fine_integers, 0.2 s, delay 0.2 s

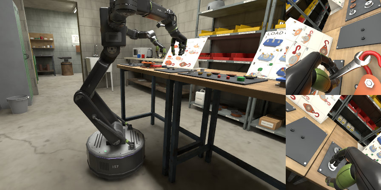R 414 -293 993, 0 0 -100, 92 40 0, 36, tips 15 21 124, 24 72 125, 6 72 125, -10 40 66, -21 39 60. L 417 166 962, 0 0 -100, -86 51 0, 15, tips 15 -31 124, 24 -61 126, 6 -61 125, -10 -43 56, -22 -42 51. Base. Camera 73 -1272 996, 12 96 -26, 99 -13 1
41437,-29327,99332,17217,26243,39,3605,1495,2112,12450,2364,7236,12546,615,7200,12529,-973,4014,6618,-2137,3914,5967,41653,16613,96169,15594,-27214,38,1503,1453,-3103,12410,2395,-6090,12572,598,-6123,12526,-983,-4274,5574,-2173,-4166,5056,0,0,0

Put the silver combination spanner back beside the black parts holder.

41430,-29333,99332,17213,26236,32,3605,1504,2108,12451,2362,7241,12544,613,7206,12525,-985,4021,6593,-2080,3942,5938,42464,18591,95986,19640,-24537,3,54,1554,-4579,11930,2289,-5258,12370,624,-5515,12334,-992,-4289,5539,-2107,-4092,5116,-21,7,0
